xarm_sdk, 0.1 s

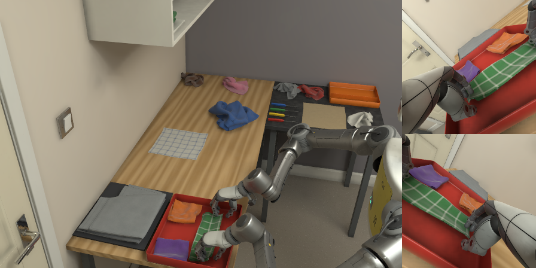R 657 -118 31, 13 0 -99, 99 1 13, 27, tips 15 29 134, 25 72 135, 7 72 135, -11 73 131. L 655 108 30, 13 0 -99, -99 -1 -13, 27, tips 15 -29 134, 25 -72 135, 6 -72 135, -11 -73 131. Base. Camera 426 1117 1195, 21 -82 -53, -97 -25 0
right.set_servo_cartesian([657.1, -117.6, 31.2, 172.7, 0.1, 90.6])
right.set_gripper_position(223)
right.move_thumb(15.0, 28.7, 133.9)
right.move_index(24.7, 72.2, 135.3)
right.move_middle(6.6, 72.1, 135.0)
right.move_ring(-11.4, 72.8, 131.2)
left.set_servo_cartesian([654.6, 107.9, 30.5, -172.7, 0.1, -89.4])
left.set_gripper_position(220)
left.move_thumb(15.1, -29.2, 134.1)
left.move_index(24.7, -72.4, 135.4)
left.move_middle(6.2, -72.0, 134.9)
left.move_ring(-11.3, -73.0, 131.5)
base.move(0.0, 0.0, 0.0)

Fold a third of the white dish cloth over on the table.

right.set_servo_cartesian([648.8, -117.6, 36.1, 175.9, -0.2, 90.6])
right.set_gripper_position(222)
right.move_thumb(15.1, 28.4, 133.9)
right.move_index(24.7, 72.5, 135.2)
right.move_middle(6.5, 72.6, 135.3)
left.set_servo_cartesian([646.4, 107.7, 36.4, -175.8, -0.1, -89.4])
left.set_gripper_position(219)
left.move_thumb(15.1, -28.6, 134.2)
left.move_index(24.8, -72.7, 135.4)
left.move_middle(6.1, -72.6, 135.1)
left.move_ring(-11.3, -72.8, 131.6)
base.move(0.0, 0.1, 0.0)
